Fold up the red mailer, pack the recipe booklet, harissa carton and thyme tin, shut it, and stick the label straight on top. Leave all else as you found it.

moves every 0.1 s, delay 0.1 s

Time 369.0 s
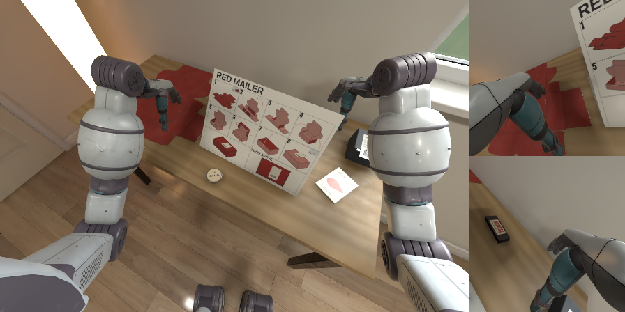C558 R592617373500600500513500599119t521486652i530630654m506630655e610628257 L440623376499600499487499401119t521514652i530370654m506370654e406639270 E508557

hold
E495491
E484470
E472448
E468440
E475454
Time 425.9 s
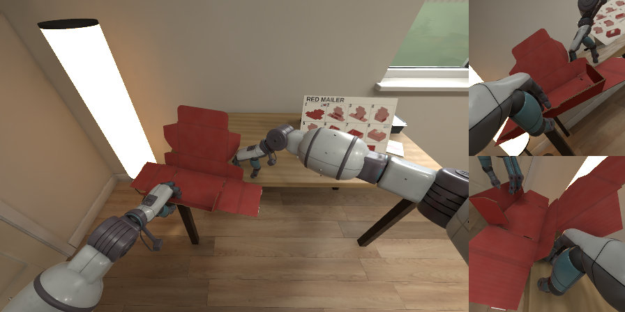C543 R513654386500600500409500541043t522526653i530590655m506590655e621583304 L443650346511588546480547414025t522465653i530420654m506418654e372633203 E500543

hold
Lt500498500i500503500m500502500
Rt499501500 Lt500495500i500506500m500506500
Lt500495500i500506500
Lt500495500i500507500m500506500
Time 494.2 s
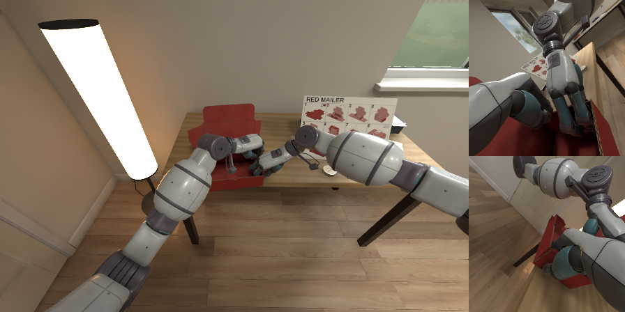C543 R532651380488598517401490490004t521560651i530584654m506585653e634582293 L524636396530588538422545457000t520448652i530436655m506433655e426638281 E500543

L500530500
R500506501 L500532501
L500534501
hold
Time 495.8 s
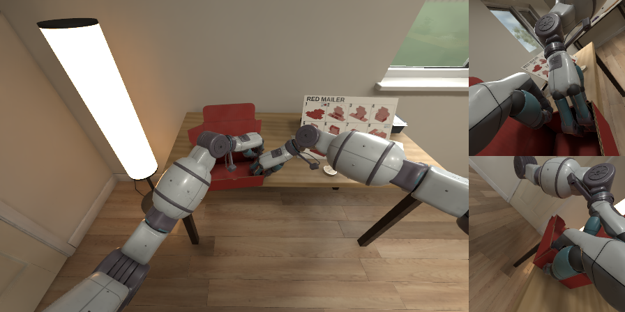C543 R532650380488598516401490490004t521560651i530584654m506585653e634582292 L524634395529589536421544457000t521448652i530436655m506436654e426637281 E500543

L498505499t502495499m500502499
L500508499t502494498i499506497
R500502500 L501510500t502493498i500507497m500502499e503504496
R500503500 L500513500t502495499i500506498e503505495
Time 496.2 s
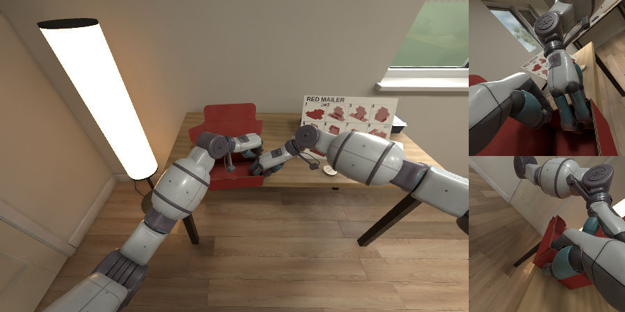C543 R532650380488598516401490490004t522560652i530584654m506585652e634582292 L523635395529589536421544457000t520448652i529435654m506436654e425637281 E500543

R500504500 L500518500t501501500i500502499m500500501
R500505500 L500523500m500500501
R500506500 L500527501i500503499m500500499
R500507500 L500530502i500505499m500500499
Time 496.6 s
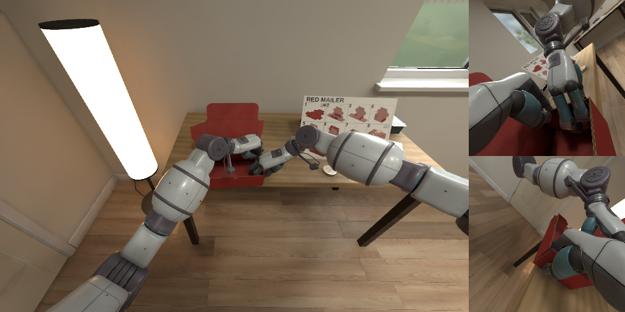C543 R533651380488598517401490490004t522560652i530584654m506585652e634582293 L523636396531587537422546457000t521449652i530431656m506436655e426639280 E500543

L500532503t501497499i500510497m500501499
R498507501 L500532504
Rt504520491m500494498 L498530505t501497500
hold
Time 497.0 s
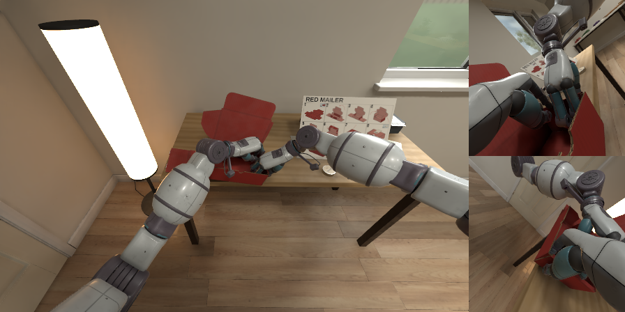C543 R533651381488598517401489490004t522558653i529583653m506582651e634583293 L524638395533587537423548458000t521447651i531417659m506436654e425640279 E500543

hold
hold
R497505501 L495519506
R497504501 L494515506t500503500i498520495m500498500
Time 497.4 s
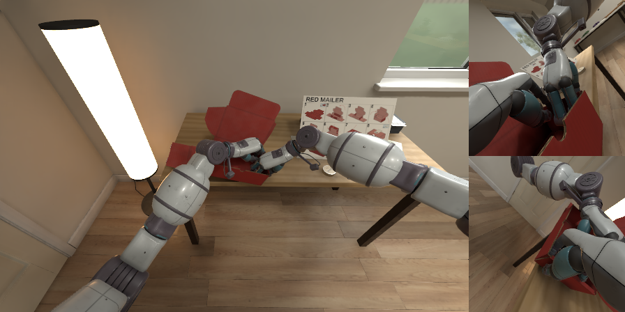C543 R533651381488598517401489490005t522557653i529583653m506581651e634583293 L524639395534586538423548459000t522446652i532415659m506436654e425640279 E500543

R497503501 L494511505t500508501i498514496m500493501
R498502500 L494508505t499512501i498509496m500492500
R498501500 L495506505m500491500
R499501501 L496503505i498509496
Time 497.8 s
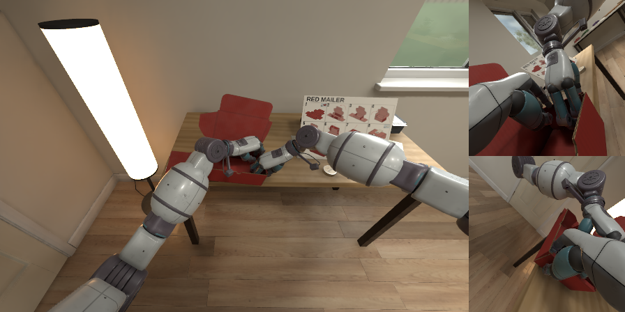C543 R532650380488598517401489490004t522559652i529583654m506583652e634582292 L523637395533587537422547458011t521455653i531418657m506429654e425639279 E500543

L498501504i498509496
L499499502i499507497
Rt503518493i500489497m500492497 L501495501i500504498
L501491500i500503499
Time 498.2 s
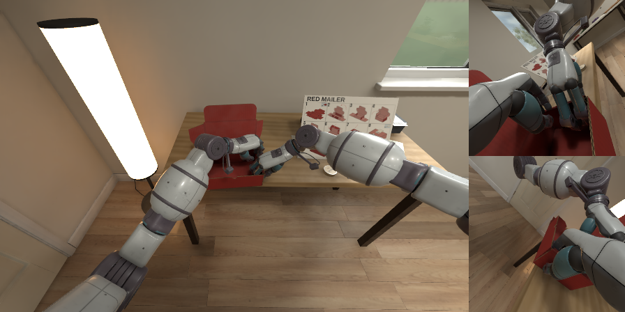C543 R532650379488598516401490490004t522561651i530584654m506585652e634582292 L522636395530588536421544457012t521458653i529427653m506425654e424638280 E500543

L501487500i500499501
L501485500i500497502
L501483500
L501483500
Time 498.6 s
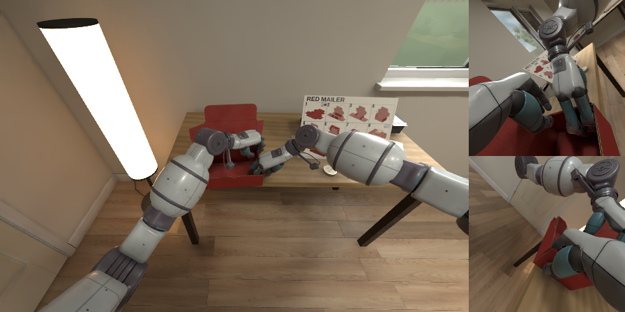C543 R532650380488598516401490490004t522561652i530585654m506585652e634582292 L522630395529589536421544457013t521459653i529426654m506425654e425636282 E500543

L500489500
hold
hold
L500501500
hold
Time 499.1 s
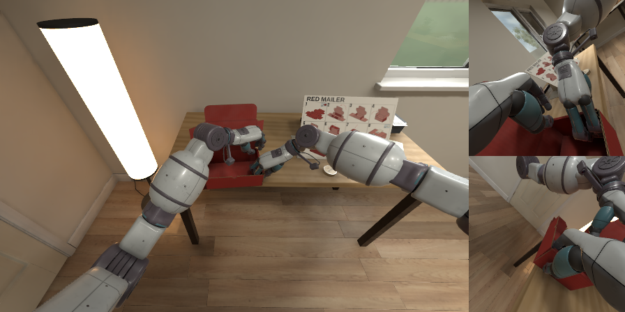C543 R532650379488598516401490490004t521561652i530585654m506585652e634582292 L522626395529589536421544457013t521459653i529426654m506425654e425635284 E500543

hold
R500502499
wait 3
R499502500t502508497i500494499m500495499 L480497491500502500500t500504500i500496500m500496500
R497502499t500499500i500499500m500499500 L460494483500503500500t500508500i500492500m500493500e467501485
R494501499i500501500m500501500 L446493480500503499500t500511500i500489500m500490500e459501480
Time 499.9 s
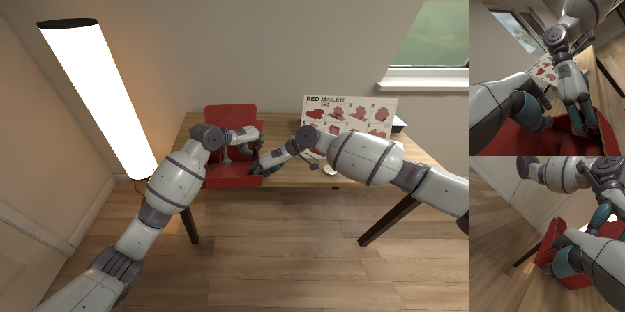C543 R532650379488598516401490490004t522561652i530585654m506586653e633582292 L517625393529589536420543458017t521460653i529424654m506423654e422635283 E500543

R492497499 L446496480499503499500t501511500i500489500m500489500
R495483500t500500499i500501500m500501500 L446499483498502498500t500508500i500492500
R498467501i500501500m500501500e505484503 L446502485497501497500
R500458501t500495500i500505500m500505500e506479504 L446504485497501497500t500502500
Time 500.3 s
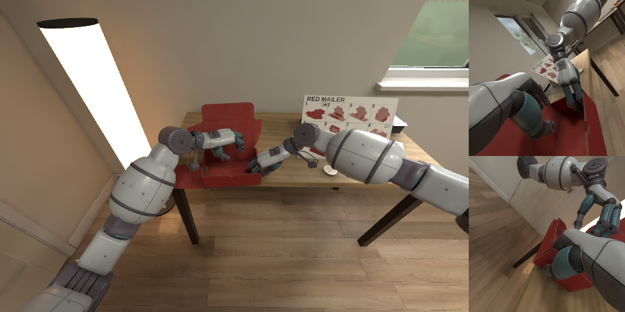C543 R530646379488598516401490490009t521558652i530587654m506587653e634581292 L496624385533588534420545460041t521472653i529411654m506411654e405635274 E500543

R497459500499501500500t500484501i500510500m500511501 L445505485497501497500
R492472504497506499500t500478501i500512500m500515501 L445506486497501497500
R485486507495510498500t500476501i500509500 L445506487497500497500e471496473
R482494510494512497500t500482501i500504500m500505501 L446506488496500497500
